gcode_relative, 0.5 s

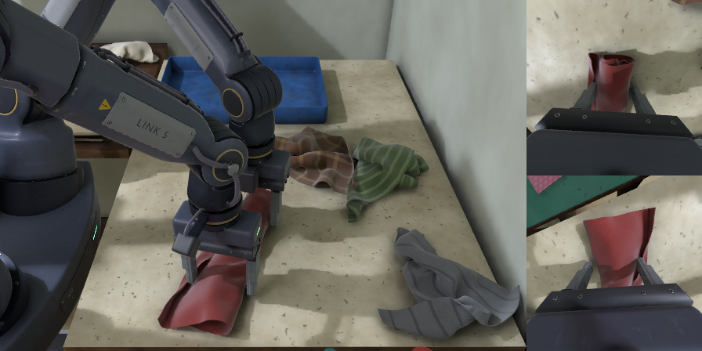R 418 -107 27, 1 1 -100, -97 25 0, 81. L 460 42 27, 0 0 -100, 97 -25 0, 63. Base. Camera 483 -653 611, -1 81 -59, 100 1 0

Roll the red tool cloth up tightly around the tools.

T1 G91 G1 X-0.2 Y0.2 Z-9.1 A0.0 B0.1 C0.5 S80.5
T2 G91 G1 X0.1 Y-0.4 Z-8.5 A-0.5 B0.0 C0.0 S63.1
